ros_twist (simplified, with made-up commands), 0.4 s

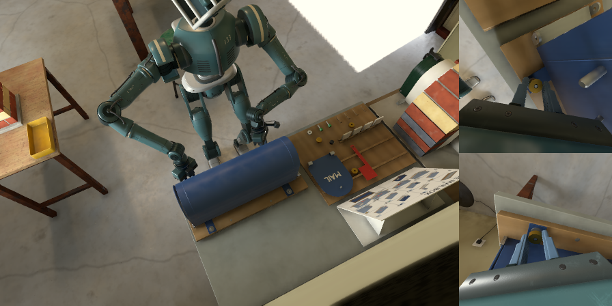R 451 -318 797, 29 0 -96, -44 89 -13, 27. L 449 73 796, 39 6 -92, 72 -64 27, 28. Base. Camera 1047 -270 2023, -47 13 -87, 41 91 -9

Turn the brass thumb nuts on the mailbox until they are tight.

right_twist: {linear: {x: 0.000, y: 0.002, z: 0.000}, angular: {x: 0.57, y: 0.01, z: -1.84}}
right_gripper: {position: 0.024}
left_twist: {linear: {x: -0.003, y: -0.003, z: 0.000}, angular: {x: 0.75, y: 0.11, z: -1.78}}
left_gripper: {position: 0.024}
cmd_vel: {linear: {x: 0.000, y: 0.000}, angular: {z: 0.000}}
